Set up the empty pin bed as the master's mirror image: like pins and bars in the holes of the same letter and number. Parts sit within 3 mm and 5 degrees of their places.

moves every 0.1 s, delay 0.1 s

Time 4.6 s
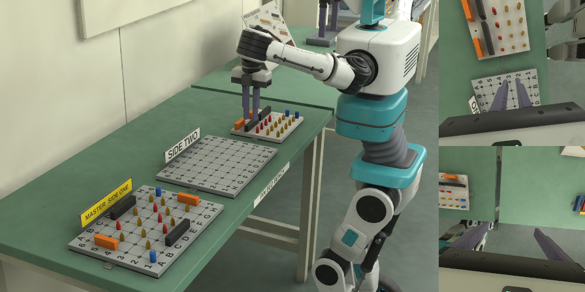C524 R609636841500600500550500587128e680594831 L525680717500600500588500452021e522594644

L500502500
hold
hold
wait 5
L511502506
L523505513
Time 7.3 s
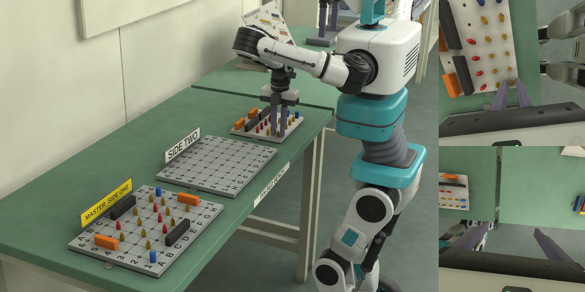C524 R610636841500600500550500587128e680594831 L551701732500600500589500455021e520600672

hold
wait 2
L500498500
L500490500
L499480499
L497474496
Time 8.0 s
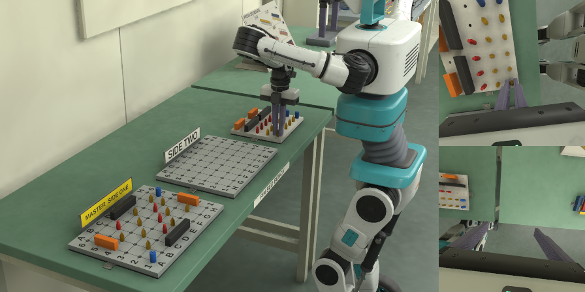C524 R610636841500600500550500587128e680594831 L551700732500600500589500455010e520599671

L493472492
L484479481e501489470
L475489471e501494461
L472496466
L471499466
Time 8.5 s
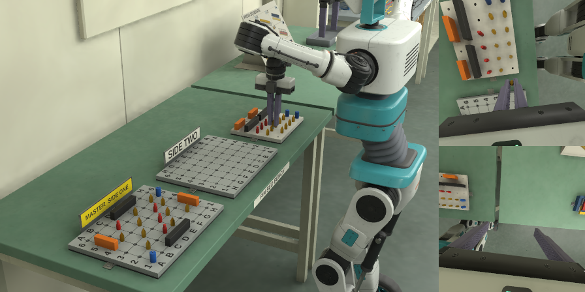C524 R610636841500600500550500587128e680594831 L544688724500600501589500455010e521593657

L472500467
L472500467
L474500469
L477502472
L482504479e507503480
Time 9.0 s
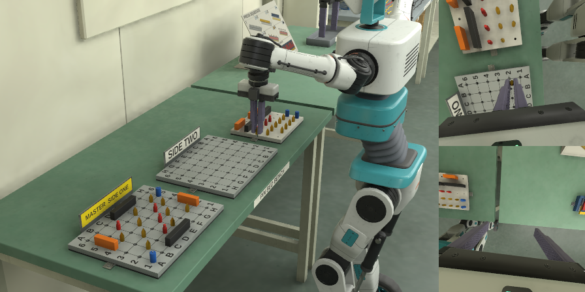C524 R610636841500600500550500587128e680594831 L529688706500600501589500455010e523598634

L487507485e504504489
L492511492e501505495
L496515495e499506499
L498517498e497511500
L500517500e496516500
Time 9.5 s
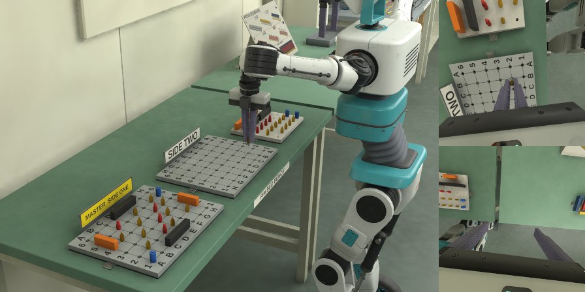C524 R610636841500600500550500587128e680595831 L523693698500600500589500455010e525601627

L500510500e498511499
L500503500
hold
hold
L500503501
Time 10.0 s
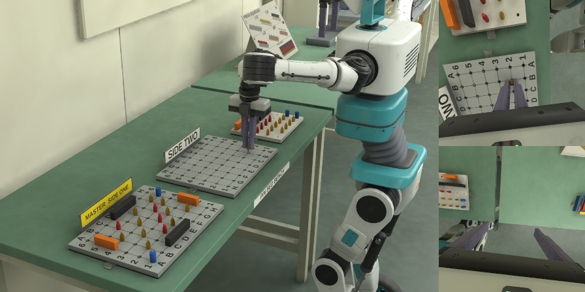C524 R610636841500600500550500587128e680595831 L522697698500600500589500455010e524606627

L500506501
L500505499
L501503499
hold
L501502501
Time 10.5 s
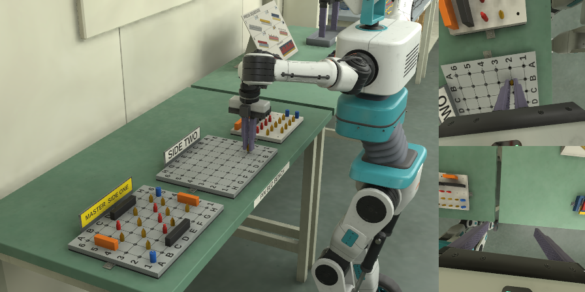C524 R610636841500600500550500587128e680595831 L523699698500600500589500455010e524606627

L500504501
L500506500
L499505500
hold
hold
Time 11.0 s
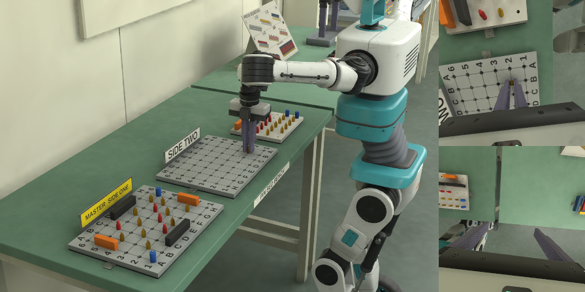C524 R610636841500600500550500587128e680595831 L523701698500600500589500455010e523607628

hold
L500501500500500500511
hold
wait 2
L500500500
hold
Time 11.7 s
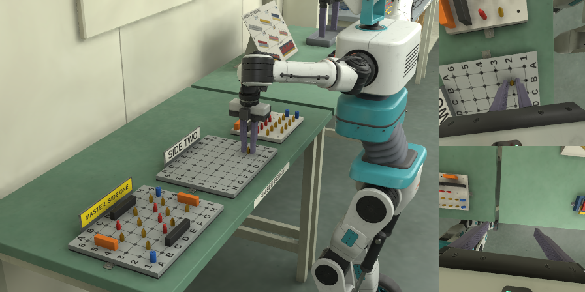C524 R610636841500600500550500587128e680595831 L522702698500600500589500455021e523607628

L500493500
L500482500
L502477504
L505477510
L510483520
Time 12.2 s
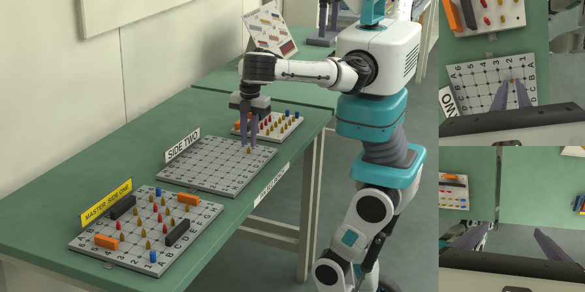C524 R610636841500600500550500587128e680595831 L523694700500600500589500455021e524605627

L516489532
L520496539e489488544
L521499541e491489547
L520500540
L520500540
